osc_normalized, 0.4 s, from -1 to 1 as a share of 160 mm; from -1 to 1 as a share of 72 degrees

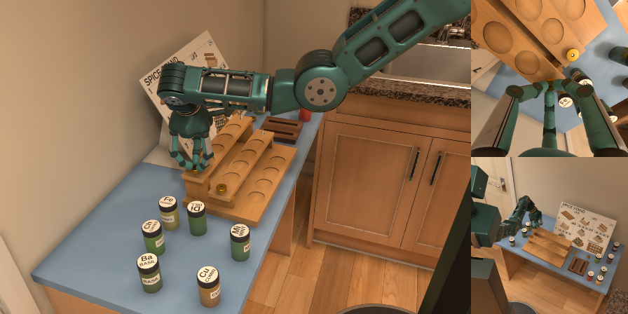R 570 -138 131, 1 1 -100, 14 99 1, 10, tips 0 -11 153, 14 8 154, -11 6 151. Base. Camera 446 626 680, 3 -82 -57, -100 -2 -3

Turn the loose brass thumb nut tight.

[0.000, 0.001, 0.052, 0.002, 0.000, 0.286, 0.84, 0.000, 0.000, 0.000, 0.000, 0.000, 0.000, 0.000, 0.000, 0.000, 0.000, 0.000, 0.000]
